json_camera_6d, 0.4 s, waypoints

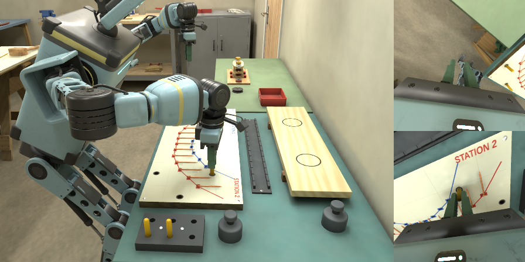R 43 90 935, 2 89 45, -20 45 -87, 10. L -39 -342 1526, 2 89 45, 27 43 -86, 21. Base. Camera 1406, -2 -89 -45
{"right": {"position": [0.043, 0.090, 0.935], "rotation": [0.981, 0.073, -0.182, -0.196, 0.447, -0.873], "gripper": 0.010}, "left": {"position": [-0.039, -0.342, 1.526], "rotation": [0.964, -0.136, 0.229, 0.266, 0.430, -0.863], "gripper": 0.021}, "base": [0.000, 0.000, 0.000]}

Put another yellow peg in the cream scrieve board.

{"right": {"position": [0.043, 0.092, 0.936], "rotation": [0.981, 0.072, -0.182, -0.195, 0.447, -0.873], "gripper": 0.032}, "left": {"position": [-0.039, -0.342, 1.526], "rotation": [0.964, -0.136, 0.229, 0.266, 0.430, -0.863], "gripper": 0.021}, "base": [0.000, -0.001, 0.000]}
